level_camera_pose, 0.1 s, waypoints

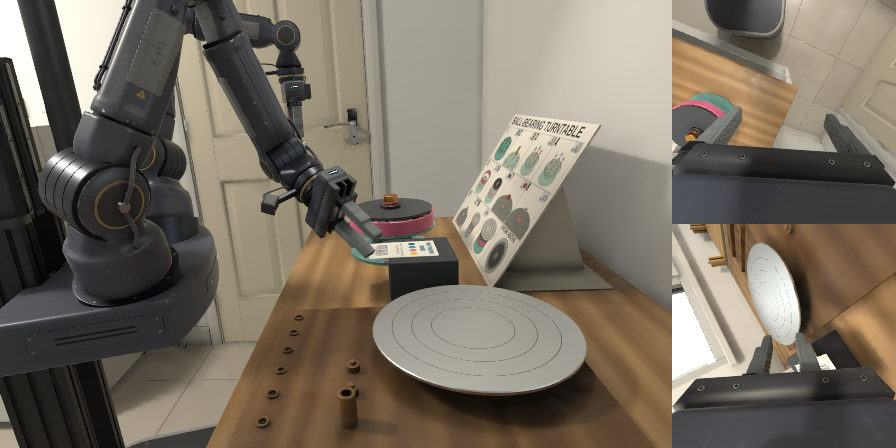R 34 210 621, 60 55 -58, -30 83 47, 30. L -107 63 1108, 0 100 0, -20 0 98, 110. Base. Camera 329, -2 28 96, 100 8 0
R508552405560555442470583547030 L473516527500600500480500598110 B500500500

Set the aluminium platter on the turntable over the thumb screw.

R506559397569548446464588531030
